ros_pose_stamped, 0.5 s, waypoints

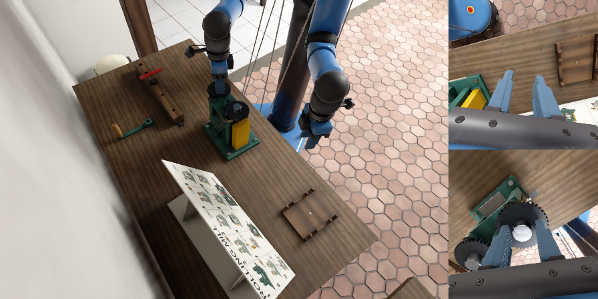R 442 140 212, 0 0 -100, -47 -88 0, 38. L 334 470 191, 0 0 -100, 42 91 0, 33. Base. Camera 796 718 880, -28 -45 -85, -83 55 -1
right_pose: {position: {x: 0.4420, y: 0.1399, z: 0.2119}, orientation: {x: 0.971, y: -0.240, z: -0.001, w: 0.000}}
right_gripper: {position: 0.0380}
left_pose: {position: {x: 0.3342, y: 0.4700, z: 0.1909}, orientation: {x: 0.217, y: 0.976, z: 0.000, w: 0.002}}
left_gripper: {position: 0.0327}
base: {forward: 0.0000, left: 0.0000, turn_left: 0.000}

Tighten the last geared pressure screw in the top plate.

right_pose: {position: {x: 0.4417, y: 0.1396, z: 0.2117}, orientation: {x: 0.992, y: 0.122, z: -0.002, w: 0.001}}
right_gripper: {position: 0.0000}
left_gripper: {position: 0.0321}
